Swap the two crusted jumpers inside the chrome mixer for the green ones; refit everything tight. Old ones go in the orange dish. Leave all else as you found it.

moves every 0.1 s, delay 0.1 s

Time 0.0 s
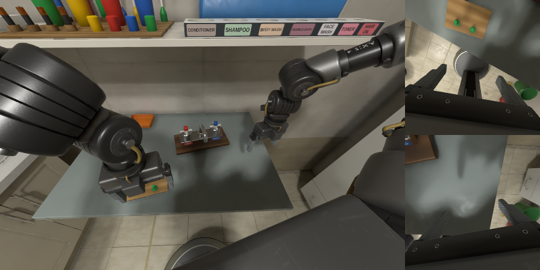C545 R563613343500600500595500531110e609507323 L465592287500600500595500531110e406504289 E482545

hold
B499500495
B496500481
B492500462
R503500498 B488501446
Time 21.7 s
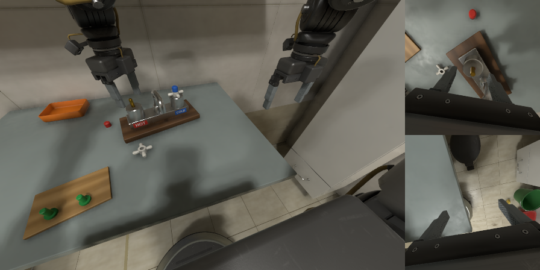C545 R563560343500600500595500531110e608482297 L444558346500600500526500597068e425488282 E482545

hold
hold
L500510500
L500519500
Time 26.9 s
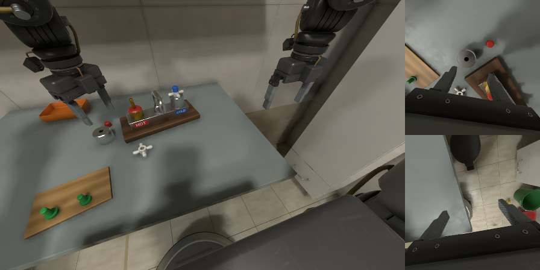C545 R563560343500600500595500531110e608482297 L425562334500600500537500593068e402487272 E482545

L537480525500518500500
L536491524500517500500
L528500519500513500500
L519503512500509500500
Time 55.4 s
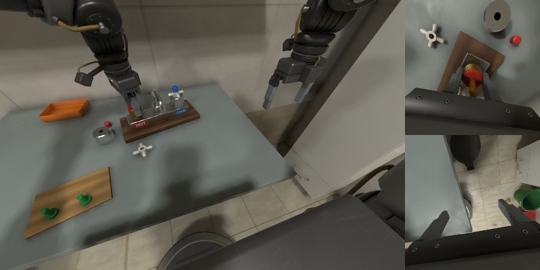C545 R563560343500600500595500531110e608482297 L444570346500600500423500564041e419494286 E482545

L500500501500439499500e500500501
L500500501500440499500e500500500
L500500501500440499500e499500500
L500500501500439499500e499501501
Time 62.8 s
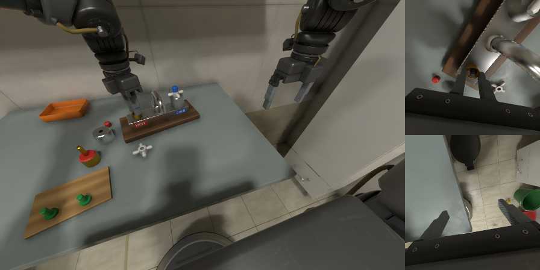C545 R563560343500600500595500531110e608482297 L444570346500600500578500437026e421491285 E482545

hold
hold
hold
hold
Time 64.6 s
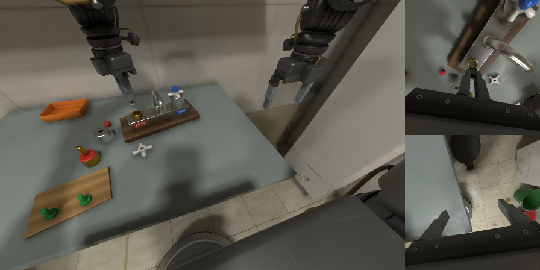C546 R563560343500600500595500531110e608482296 L444558346500600500578500437010e427486281 E482545

B462500499
B467500498
B481500498
L499503504
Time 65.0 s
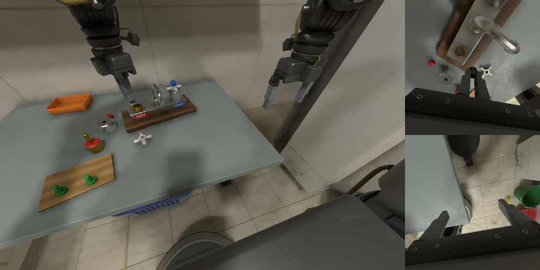C545 R563560343500600500595500531110e607482298 L444557346500600500578500437010e427487282 E482546

hold
hold
hold
hold
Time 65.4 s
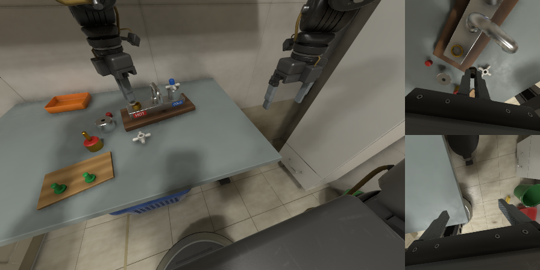C546 R563560343500600500595500531110e608482296 L444558346500600499578500437010e427486280 E482545

hold
hold
L493501503501503501500
L486501506503506501500
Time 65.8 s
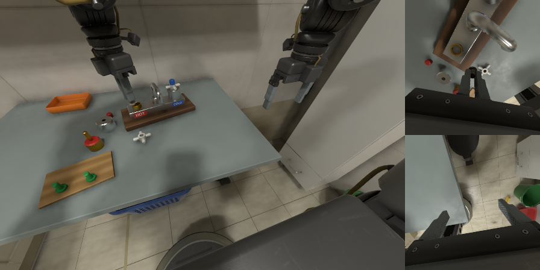C546 R563560343500600500595500531110e608482297 L444558346500600500577500437010e427486281 E482545

L474503511505511502500
L464505516506516503500e481505501
L459506518506518505500e478510504
L457506519507519506500e476511505
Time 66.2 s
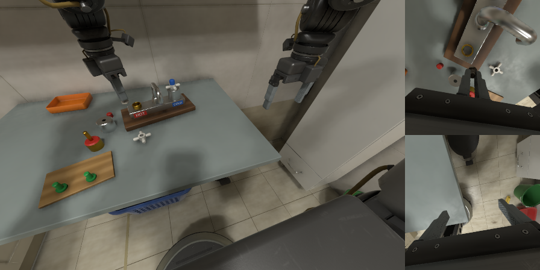C545 R563560343500600500595500531110e608482297 L432559351497600507565507424010e420488282 E482545

L458507518507519506500e476511503
L458507518507518506500e476511503
L458508519506518507500e477513503
L458508519506518507500e477514504
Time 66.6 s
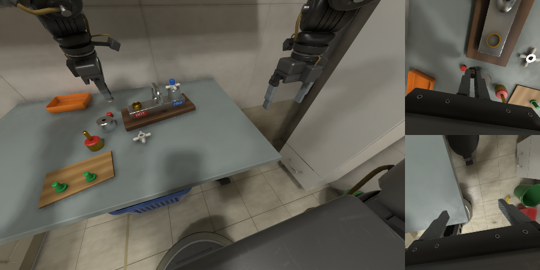C545 R563560343500600500595500531110e608482297 L417561357493598516545517412010e413492282 E482546

L458509519506518508500e476516503
L458508519506518508500e476518503
L458508518506518509500e478517503
L458508518505518509500e480516502
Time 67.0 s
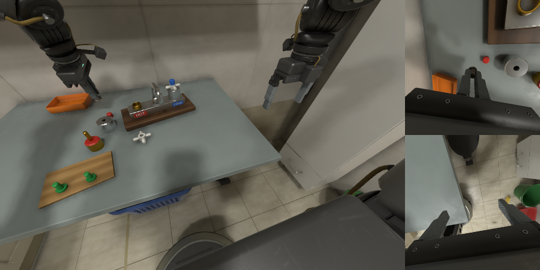C545 R563560343500600500595500531110e608482297 L400565365488596526519528406010e403498284 E482545

L459508518505518510500e481517503
L458507519505518510500e482519503
L458507518505517511500e482521504
L457506519505517511500e484521504
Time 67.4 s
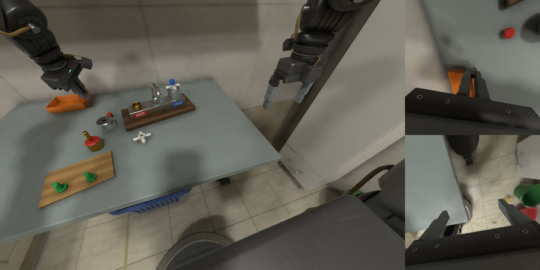C545 R563560343500600500595500531110e608482297 L383568373484592536491534407010e395506285 E482545

L458505518504516512500e487521504
L461504517504515511500e491520506
L470503514503512509500e494515505
L479502509502508506500e497510503
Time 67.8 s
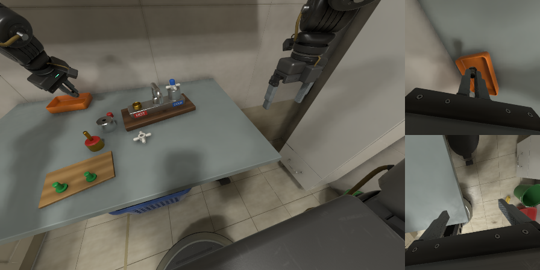C545 R563560343500600500595500531110e608482297 L366571380479587545464536414010e391514287 E482545

L490501504501504504500
hold
hold
hold
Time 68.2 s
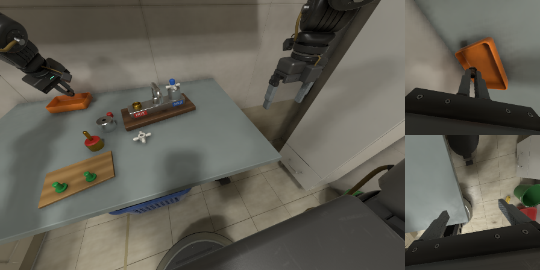C545 R563560343500600500595500531110e608482297 L360571382477585548456535417010e390517288 E482545

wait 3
L501499500
hold
hold
L500500500
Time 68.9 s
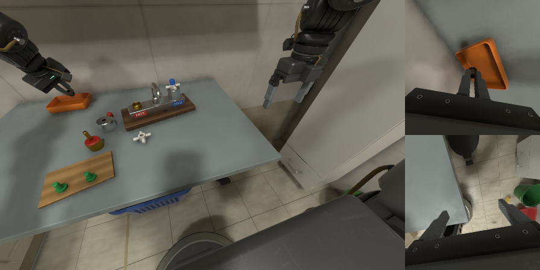C545 R563560343500600500595500531110e608482297 L361571382477585548456535417010e390517288 E482545

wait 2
L500511501
L500521502
L500524502
L499519501
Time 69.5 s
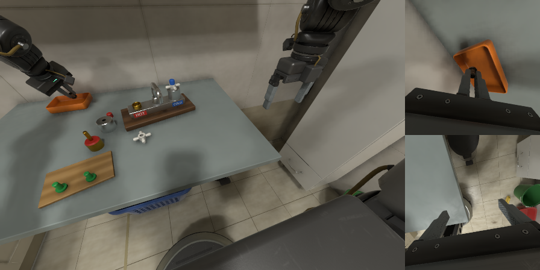C545 R563560343500600500595500531110e607482297 L361575383477585548456535417010e389519289 E482545

L500511499
L500504499500500499516
hold
hold
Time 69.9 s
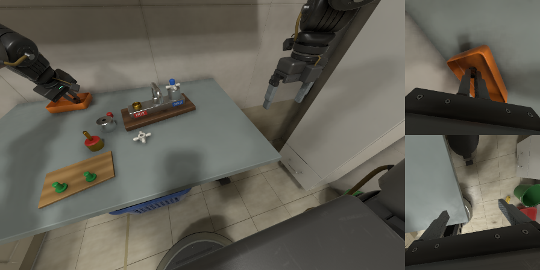C545 R563560343500600500595500531110e608482297 L361580383478585548456535417010e387521288 E482545

hold
L500500500
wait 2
L501492498
L503484494
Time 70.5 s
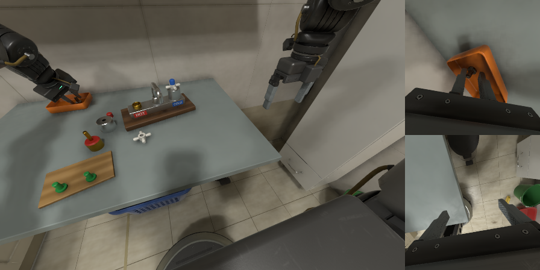C545 R563560343500600500595500531110e608482297 L361581383478585548456535417026e387521288 E482545

L510478481498500499500
L518479468495500498500
L524481456493500497500
L526486451492500496503
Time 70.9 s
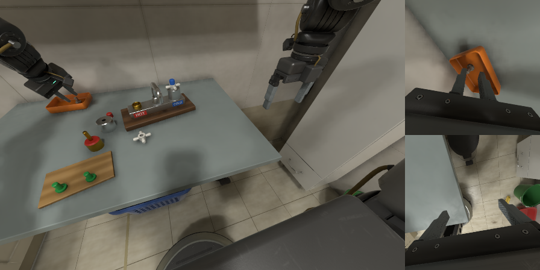C545 R563560343500600500595500531110e608482297 L365573376479587545457533416026e384515283 E482545

L527490448492500496500e484478469
L528493447491500496500e487480470
L529496447491501496500e491478471
L529498447491501496500e492480472
